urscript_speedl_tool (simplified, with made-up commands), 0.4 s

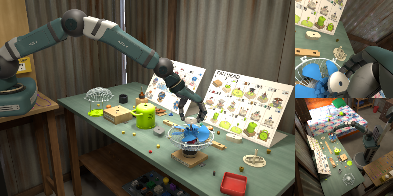R 174 431 972, 0 100 0, 100 0 -8, 44, tips 16 16 124, 21 74 125, 4 75 125. Base. Camera 615, 0 33 94, 100 0 0

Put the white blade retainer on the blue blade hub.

speedl(in_tool([-0.001, 0.004, 0.004, -0.01, 0.00, 0.01]), a=5)
rq_move(178)
set_thumb([0.000, 0.000, 0.000])
set_index([0.000, 0.000, 0.000])
set_middle([0.000, 0.000, 0.000])
set_base([0.000, 0.000, 0.000])
